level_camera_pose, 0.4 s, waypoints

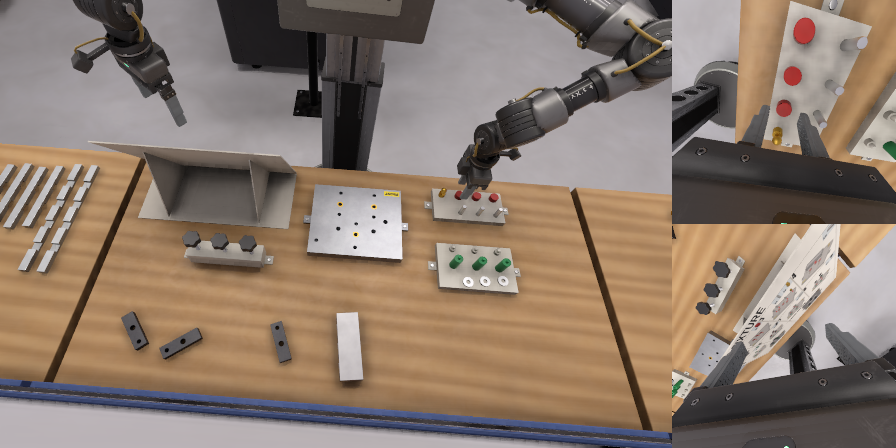R -344 524 563, 0 100 0, -74 0 67, 110. L 386 796 557, 0 100 0, -7 0 -100, 40. Base. Camera 857, 3 88 48, 100 -3 0
R414631391500600500426500567110 L596699389500600500493500400040 B500500500

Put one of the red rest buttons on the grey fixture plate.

L596706389500600500493500400040
